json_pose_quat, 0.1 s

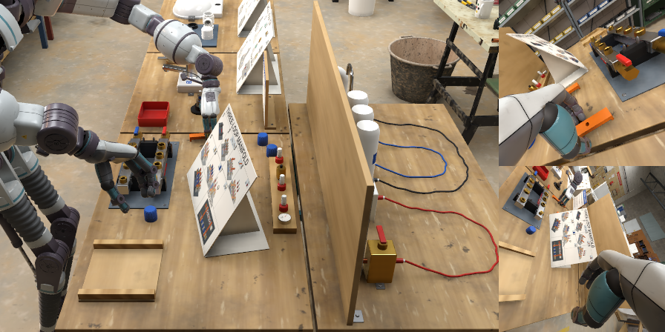R 488 -589 335, 37 -30 -88, 58 82 -4, 52, tips 21 22 153, 30 94 155, 6 94 155. L 621 219 24, 1 0 -100, -15 99 0, 38, tips 21 -29 153, 30 -87 155, 6 -87 155. Base. Camera 732 -1712 1185, 2 83 -56, 100 -2 1
{"right": {"position": [0.488, -0.589, 0.335], "rotation": [0.230, 0.289, 0.925, -0.092], "gripper": 0.052, "thumb": [0.021, 0.022, 0.153], "index": [0.030, 0.094, 0.155], "middle": [0.006, 0.094, 0.155]}, "left": {"position": [0.621, 0.219, 0.024], "rotation": [0.005, -0.074, 0.997, 0.000], "gripper": 0.038, "thumb": [0.021, -0.029, 0.153], "index": [0.030, -0.087, 0.155], "middle": [0.006, -0.087, 0.155]}, "base": [0.000, 0.000, 0.000]}

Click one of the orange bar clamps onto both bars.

{"right": {"index": [0.030, 0.094, 0.154], "middle": [0.006, 0.094, 0.154]}, "left": {"gripper": 0.032, "thumb": [0.022, -0.033, 0.153], "index": [0.030, -0.083, 0.155], "middle": [0.006, -0.083, 0.154]}}
